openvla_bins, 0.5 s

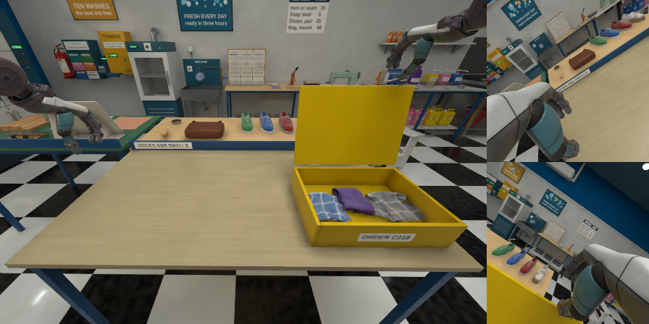R 549 -330 651, 0 53 85, -1 -85 53, 50, tips 22 23 153, 34 93 154, 9 93 154. L -522 -63 611, 0 85 52, 0 52 -85, 60, tips 21 -18 153, 34 -98 154, 9 -98 154. Base. Head 0 32. Camera 519, 0 -85 -52

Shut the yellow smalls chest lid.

129 125 136 134 130 129 107 128 128 128 128 128 128 128 128 128 128 128 128 128 128 128 129 128 128 128 128 128 128 128 128 128 128 128 128 128 128
